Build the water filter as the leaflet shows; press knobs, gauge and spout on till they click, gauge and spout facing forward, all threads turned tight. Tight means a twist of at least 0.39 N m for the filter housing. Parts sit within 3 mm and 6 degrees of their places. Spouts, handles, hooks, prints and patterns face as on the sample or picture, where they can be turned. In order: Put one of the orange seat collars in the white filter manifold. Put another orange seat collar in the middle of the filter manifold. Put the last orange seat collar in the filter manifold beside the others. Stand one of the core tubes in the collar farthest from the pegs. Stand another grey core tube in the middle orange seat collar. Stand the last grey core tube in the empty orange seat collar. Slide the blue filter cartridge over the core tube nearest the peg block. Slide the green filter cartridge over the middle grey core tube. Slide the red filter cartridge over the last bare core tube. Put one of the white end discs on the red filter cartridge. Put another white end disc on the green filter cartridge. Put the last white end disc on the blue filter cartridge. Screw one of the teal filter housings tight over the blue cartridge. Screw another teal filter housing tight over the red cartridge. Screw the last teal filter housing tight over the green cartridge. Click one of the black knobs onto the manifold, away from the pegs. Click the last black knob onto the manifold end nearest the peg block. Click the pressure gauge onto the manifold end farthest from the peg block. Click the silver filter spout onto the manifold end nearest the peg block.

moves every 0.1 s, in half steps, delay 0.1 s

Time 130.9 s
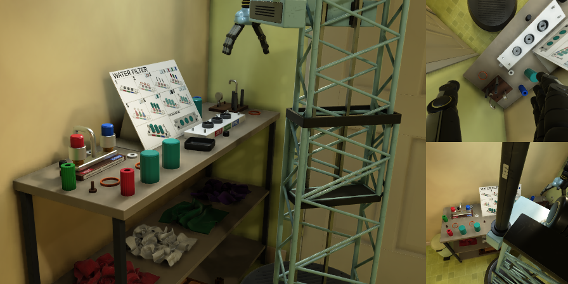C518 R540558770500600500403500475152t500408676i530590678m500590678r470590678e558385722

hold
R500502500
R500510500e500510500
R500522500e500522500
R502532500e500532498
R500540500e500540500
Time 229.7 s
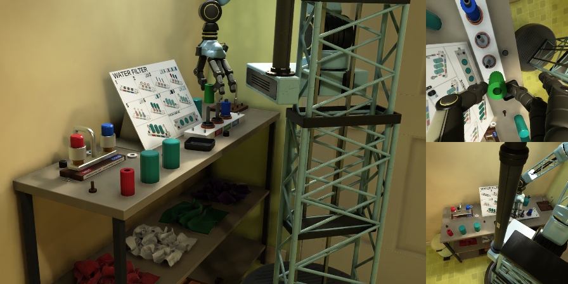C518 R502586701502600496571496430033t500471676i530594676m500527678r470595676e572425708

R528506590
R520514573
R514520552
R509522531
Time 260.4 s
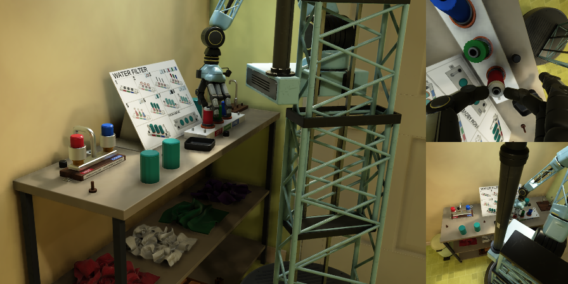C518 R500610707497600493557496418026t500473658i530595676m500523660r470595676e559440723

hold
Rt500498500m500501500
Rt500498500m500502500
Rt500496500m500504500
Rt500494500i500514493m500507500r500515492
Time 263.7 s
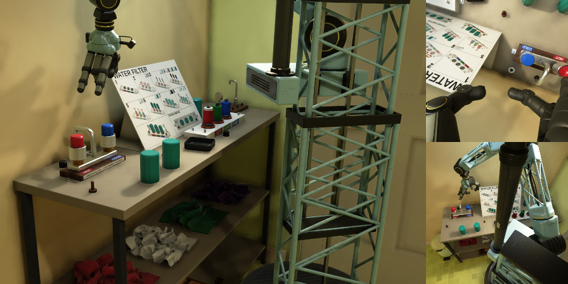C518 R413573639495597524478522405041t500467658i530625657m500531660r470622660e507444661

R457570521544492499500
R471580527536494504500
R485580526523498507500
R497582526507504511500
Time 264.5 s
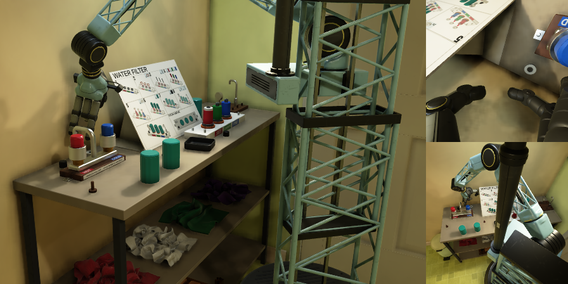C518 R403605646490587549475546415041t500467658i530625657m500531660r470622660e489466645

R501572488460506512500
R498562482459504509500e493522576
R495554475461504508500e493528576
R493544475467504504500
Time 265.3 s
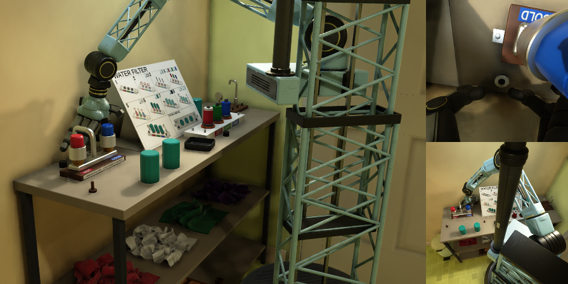C518 R401628637484598507464501407041t500467658i530625657m500531660r470622660e485477668

R497506492492502501500
hold
R500502498
hold
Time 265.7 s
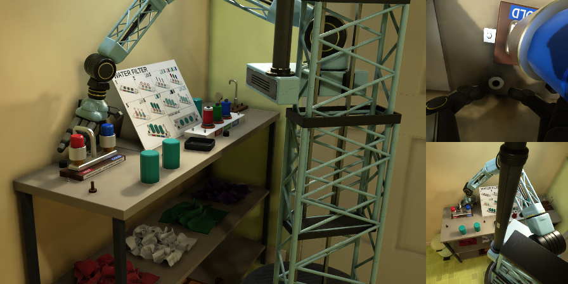C518 R400630635484599501463495407041t500467658i530625657m500531660r470622660e485480671

hold
hold
hold
R502506500498498500500
R502510500
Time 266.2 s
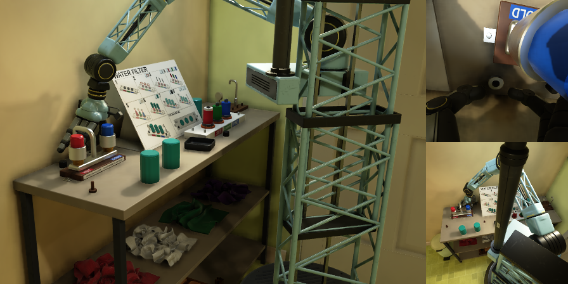C518 R400630635483599501463495407041t500467658i530625657m500531660r470622660e485480671

R502512500
R500510498500498500500
R500510498
R500510502
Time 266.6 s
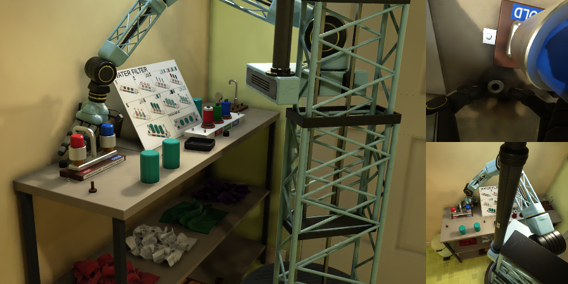C518 R400633634484599500465494407041t500467658i530625657m500531660r470622660e484482672

R500510502
R500510500
R502510498
R502510498
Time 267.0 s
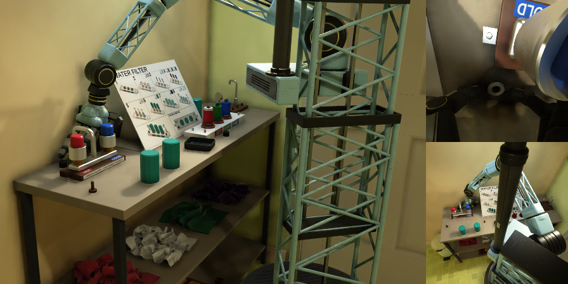C518 R400635635484599500465494407041t500467658i530625656m500531660r470622660e483483672

R502512500
R502498500i500499501
hold
Ri500499501
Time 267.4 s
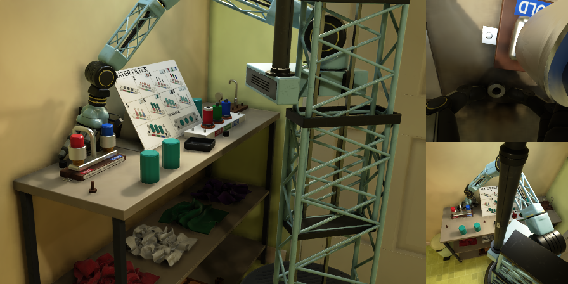C518 R400636635484599499464494407040t500467658i530625656m500531660r470622660e483484672

hold
hold
hold
R502498500502500500500t500503500m500497499r500503497
R500498500502502500500t500506500m500494499
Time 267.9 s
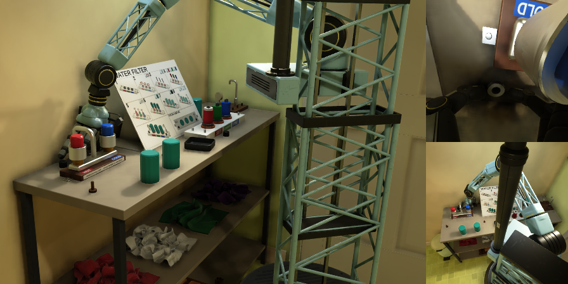C518 R400636635484599500464494407040t500467658i530624657m500531660r470622660e483484672

Rm500495500
Rm500495500
Rt500503500m500495500
Rm500495500
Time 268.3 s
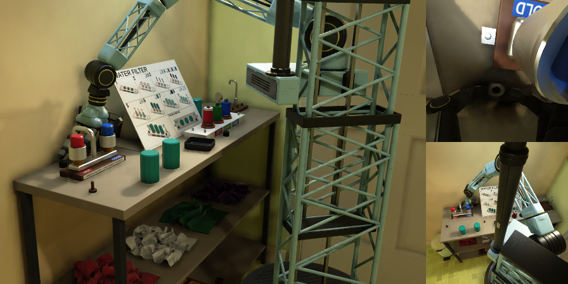C518 R400635635484599500463494407030t500472658i530624657m500525660r470621660e483483671

R502500500t500499500m500500501
Rt500500499i500499501m500497498r500503497
Rt500502498i500494505m500494497r500499500
Rt500506498i500493506m500490496r500496504
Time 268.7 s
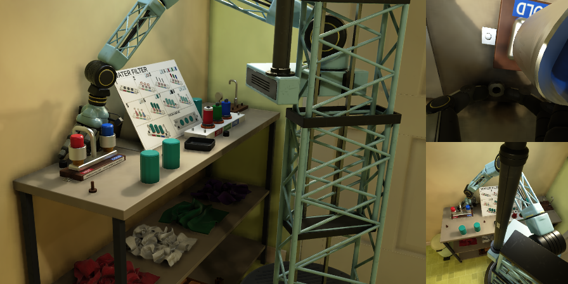C518 R400635635484599501463494407028t500472658i530624657m500523660r470621661e483483671

Ri500492506r500494505
Ri500492506r500494504
Rt500506497i500492506r500494504
R500494498i500492505r500495504
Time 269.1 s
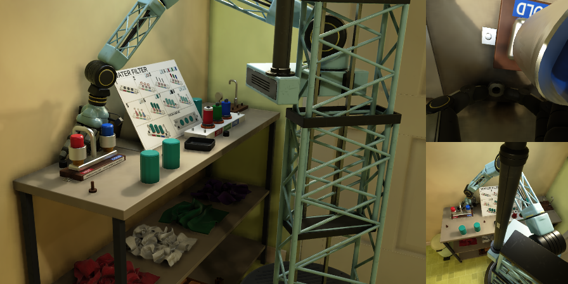C518 R400635635484599501463495407027t500472658i530615664m500523660r470614666e483483671

R500484500i500492505r500493504
R504468504500500502500i500492505
R507456511502500504500i500492505
R510444517507498505500i500492505r500495503
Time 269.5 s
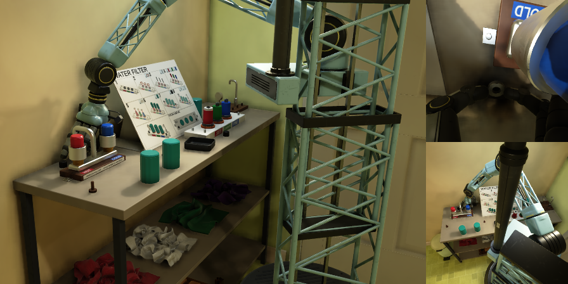C518 R400632635483599501464494407027t500472658i530606671m500523661r470605672e484481671

R514440520512496503500i500494503r500494503
R514432522518492500500
R512428521522490499500
R506422515527486495500i500498501r500497501
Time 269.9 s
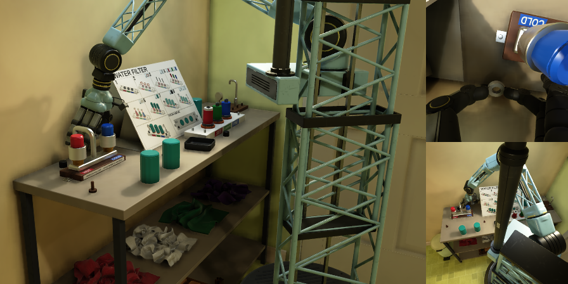C518 R403620639480598508467501406027t500472658i530597675m500523661r470599675e490469668

R503418508527484491500
R500414498523482489500i500498501r500497501
R501412490517484488500
R511414477505494489500
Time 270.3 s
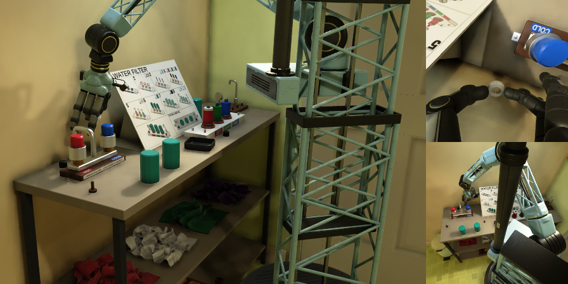C518 R403602641483596523479519404027t500472658i530596676m500523661r470595676e495459661

R522420466493506489500
R547434473483522494500
R570446484474536499500e554446540
R590462504474546501500
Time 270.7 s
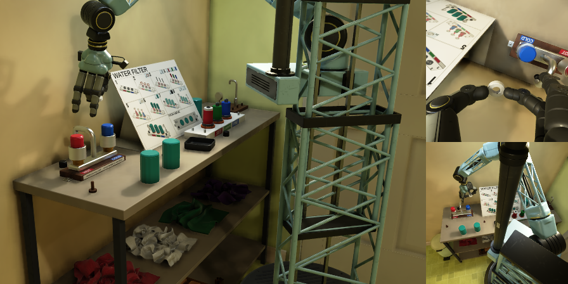C518 R408586636490597520477517404027t500472658i530595676m500523661r470594676e501451662

R598478523477552503500
R601492534485556504500
R600498542492558503500
R597500547494558501500
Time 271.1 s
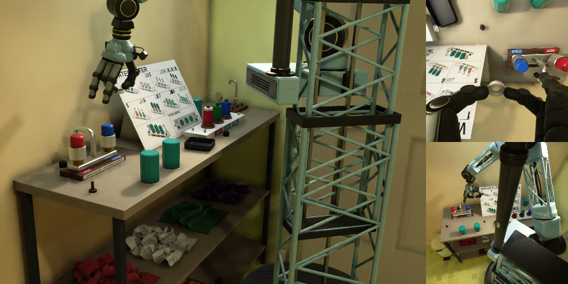C518 R428580638491599509443502418027t500472658i530595676m500523661r470594676e516437668

R593504553496558502500
R588506554498558500500
R586508554500560500500
R582510558502560500500
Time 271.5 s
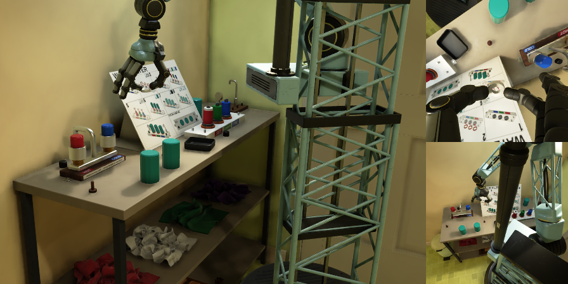C518 R446581647492599509417498444027t500472658i530595676m500523661r470594676e529427665

R580510561502560500500
R575512563502560500500
R571512566500562500500
R569514568502562498500
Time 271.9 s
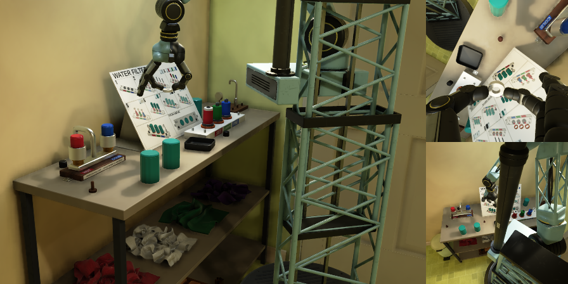C518 R466583662497599512400498492027t500472658i530595676m500523661r470594676e537421662

R568514572502560498500
R564516574502560500500
R562516577502560500500
R559518581502558500500
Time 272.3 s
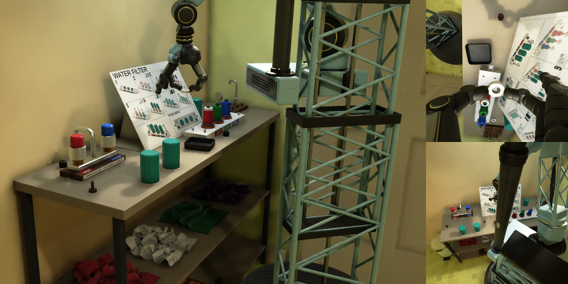C518 R480586677502599513407497537027t500472658i530595676m500523661r470594676e541419663

R557518585502556498500
R556520589502556498500
R552522592504554500500
R550526594504548500500
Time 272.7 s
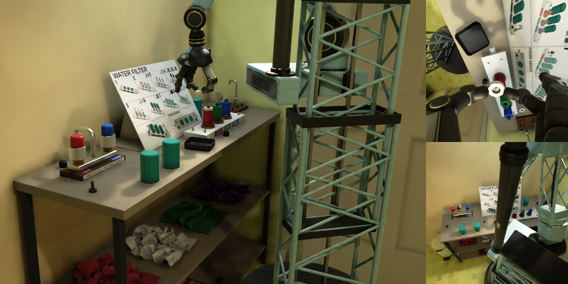C518 R492590692508599512428497569027t500472658i530595676m500523661r470594676e541420668

R548530594502544498500
R542534589502538498500
R537536581502530500500
R529530564502522500500
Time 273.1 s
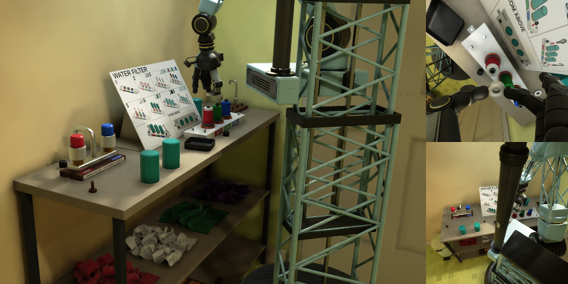C518 R504597714512599509460496591027t500472658i530595676m500523661r470594676e538425678

R523526547502516500500
R515520530502510500500
R508512519502506500500
R505504511
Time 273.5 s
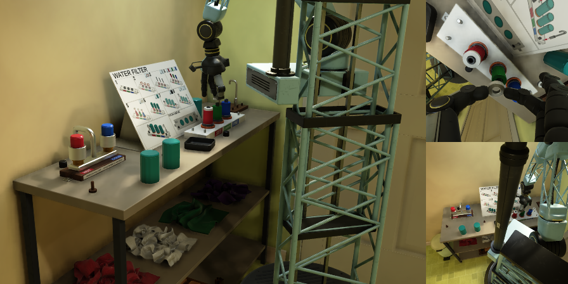C518 R509603725513599508472496596027t500472658i530595676m500523661r470594676e536429686

R504502504
hold
hold
hold
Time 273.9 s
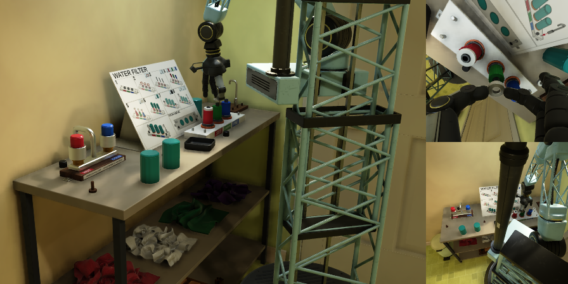C518 R510604727514599509473495596027t500472658i530595676m500523661r470594676e535430687

R500502500
R500506502
R500510502498500500500
R500510502
R500508502
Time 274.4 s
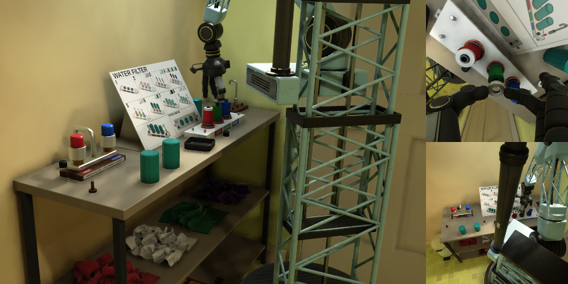C518 R510605727514599508473496596027t500472658i530595676m500523661r470594676e534430688

R500508502
R500510500
R500510500
R500510500
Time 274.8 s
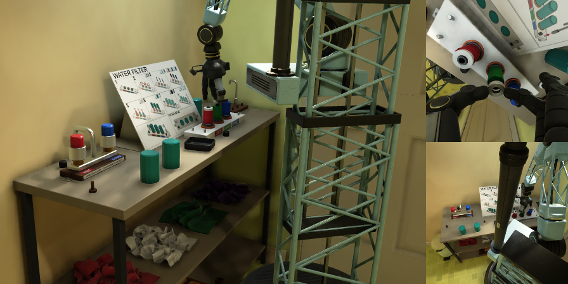C518 R510607727514599508473496596027t500472658i530595676m500523661r470594676e533432689

R500510500
R500510500
R500510500
hold
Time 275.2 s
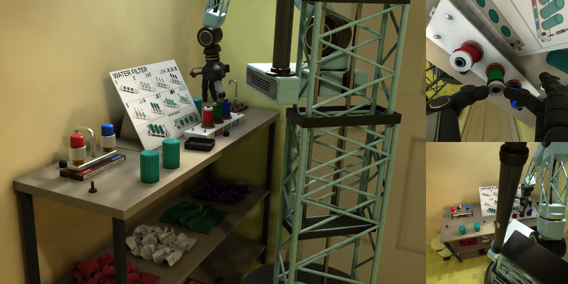C518 R509609727514599508473496596027t500472658i530595676m500523661r470594676e531433690

R502502500
hold
hold
hold
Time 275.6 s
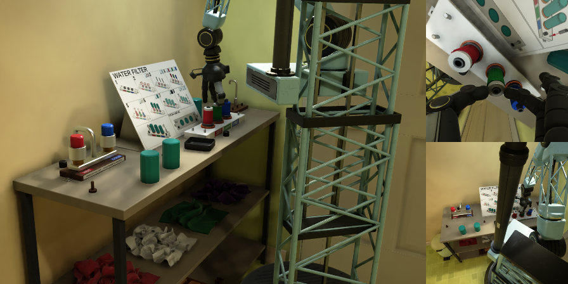C518 R510610727514599508473496596027t500472658i530595676m500523661r470594676e531434690

R500500500498502500500t500503499m500495498
R500500500498504500500t500500501m500499500
R500500500500504500500t500499500m500501500
hold
Rt500498500m500502500
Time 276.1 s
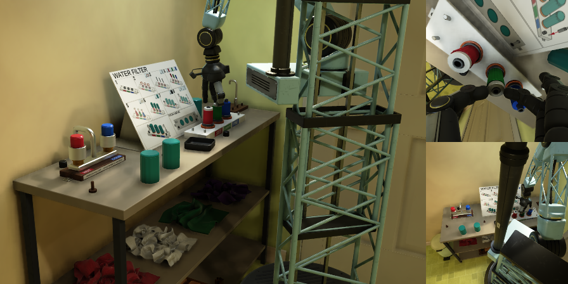C518 R509610727514599507475497597027t500472658i530595676m500523661r470594676e531434690

Rt500496500i500512493m500505500r500513494
Rt500494500i500517490m500507500r500520489
Rt500496500i500517490r500522486
Ri500516489r500516488
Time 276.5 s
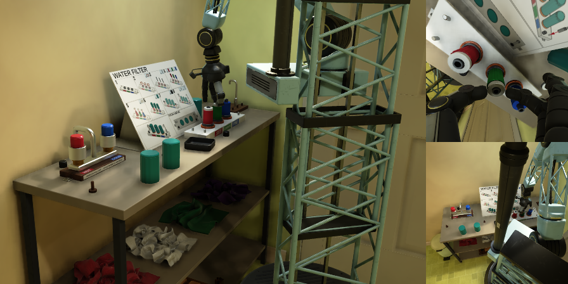C518 R509610727514599507475496597033t500470658i530601673m500526661r470602673e531434690

Ri500513490r500511491
R502494500i500510492r500507494
R502484500
R511472509500510502500
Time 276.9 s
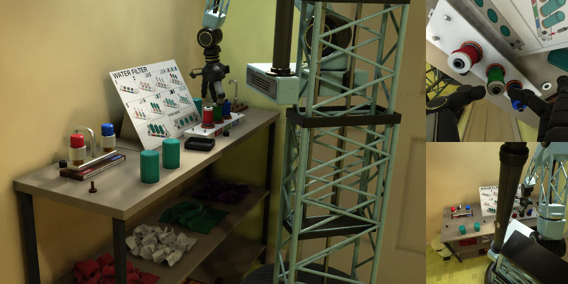C518 R510610727514599507475496597041t500466658i530622659m500531661r470622659e531434690

R531462530500530502500
R551464546500550502500
R558480557500562502500m500500499
R556494559500568500500
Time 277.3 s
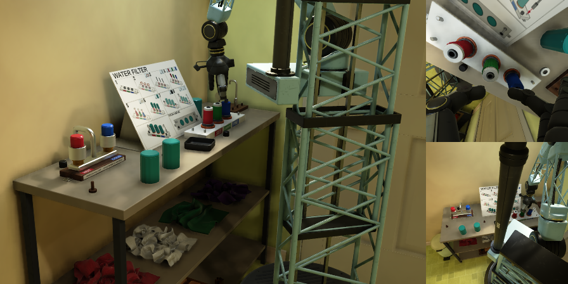C518 R516603732514599505496496600041t500466658i530624657m500531661r470624657e539429691

R550502560500572500500
R541504563500572502500
R531504566502572502500e509518543
R516506570502572500500
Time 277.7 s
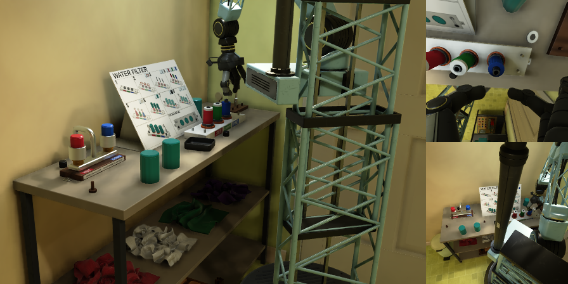C518 R526602745513599497546497588041t500466658i530624657m500530660r470624657e543431698

R500510568502572500500
R484514569502572500500
R474518566502570500500
R464528564502568500500
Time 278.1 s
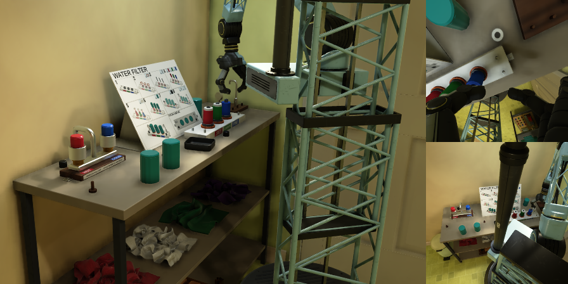C518 R527604760510599492586496551041t500466658i530624657m500530660r470624657e540437707

R457538563504564500500
R453550557504552500500
R458564550502532500500
R468572537502514502500
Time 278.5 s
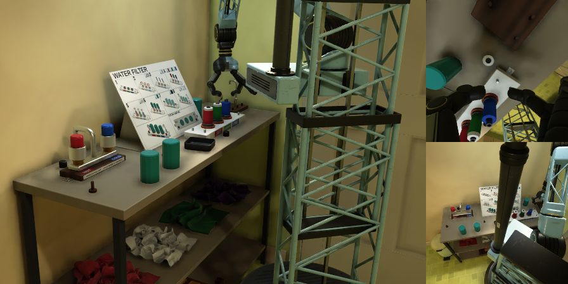C518 R519612773506599489600495507041t500466658i530624657m500530660r470624657e531449714

R479568524
R488554513
R496540504
R498526502
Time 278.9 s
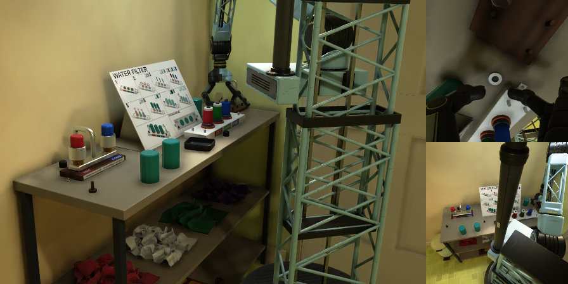C518 R514626779505599489600495500041t500466658i530624657m500530660r470624657e526462722

R500512500
R502504498
hold
R500500500
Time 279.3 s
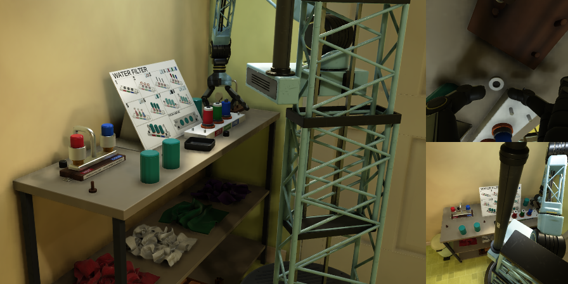C518 R513630779504599490600496500041t500466658i530624657m500530660r470624657e526464724

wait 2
R500502500
R502506500
R502510498500498500500
R500510498
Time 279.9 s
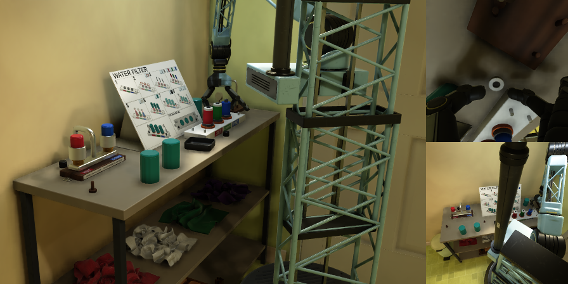C518 R513631779504599490600496500041t500466658i530624657m500530660r470624657e526465724

R500510500500498500500
R500510500
R500512500
R500510500
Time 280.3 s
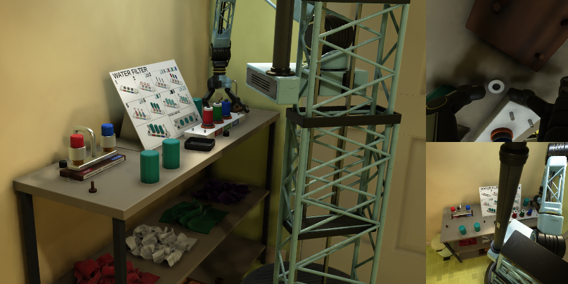C518 R513633779504599490600496502041t500466658i530624657m500530660r470624657e525466725

R502510500
R502510500
R500512500
R500510500
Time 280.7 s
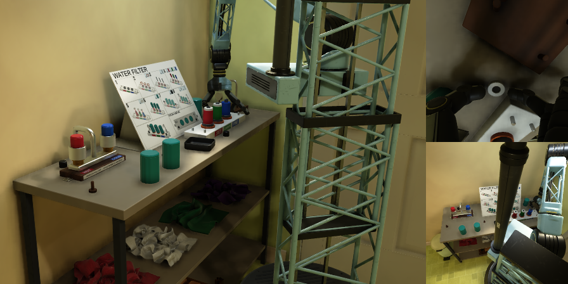C518 R514635779504599490600496502041t500466658i530624657m500530660r470624657e525468726

R500510500
R500500500
R502498500
hold
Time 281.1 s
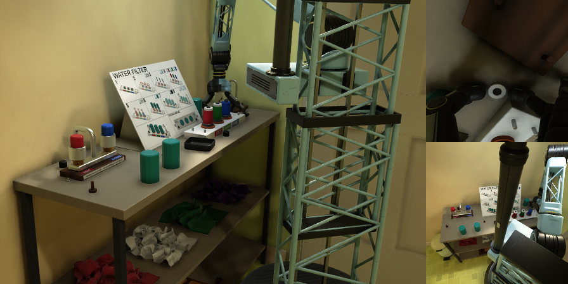C518 R513637779504599490600496502040t500467658i530624657m500530660r470624657e525469726

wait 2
Rt500501500
Rt500503500m500499500
Rt500506500m500495500
R500498500500502500500
Rt500504500m500495500
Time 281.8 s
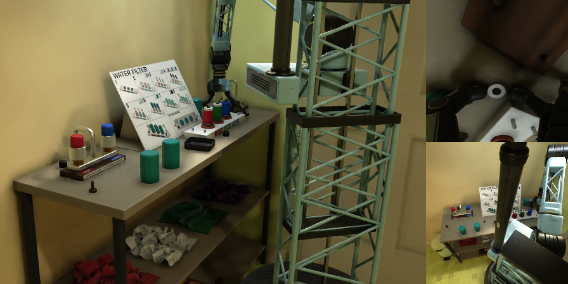C518 R513637779504599490600496502035t500470658i530624657m500528660r470624657e525469726

R500498500500502500500t500503500m500495500
Rt500498500m500500501
Rt500500499i500499501m500497499r500499501
R500502500t500501498i500495504m500496498r500495504
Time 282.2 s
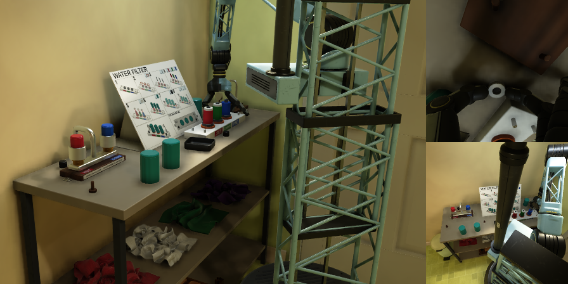C518 R513636779504599490600496500031t500471658i530624657m500525660r470624657e525469726

Rt500503499i500493505m500494498r500494505
Rt500503499i500493506r500493506
Ri500492506r500494505
Rt500503499i500493505m500496499r500493505
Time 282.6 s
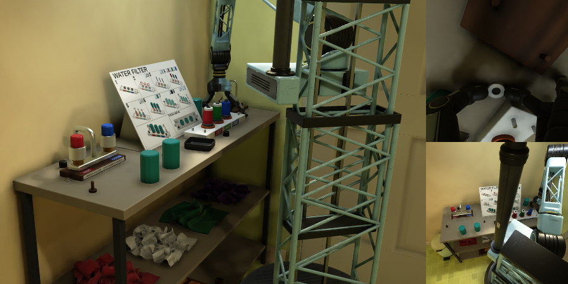C518 R513636779504599490600496501028t500472658i530618663m500523659r470618663e524469726

Ri500496503r500494504
R500500498i500495503r500495503
R500492498
R502478498
